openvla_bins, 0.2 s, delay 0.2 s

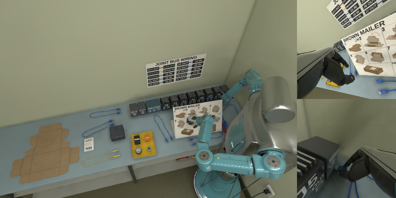R 775 -7 1816, -1 21 98, 97 -22 5, 3, tips 15 34 124, 16 59 126, 7 45 63. L 326 196 1392, 5 63 78, 71 52 -47, 17, tips 15 -25 124, 15 -69 125, 7 -43 74. Base. Camera 1492, -5 -63 -78

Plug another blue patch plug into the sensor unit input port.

128 127 129 129 129 127 0 128 128 128 128 128 128 128 128 128 128 128 128 128 128 128 43 128 128 128 128 128 128 128 128 128 128 128 128
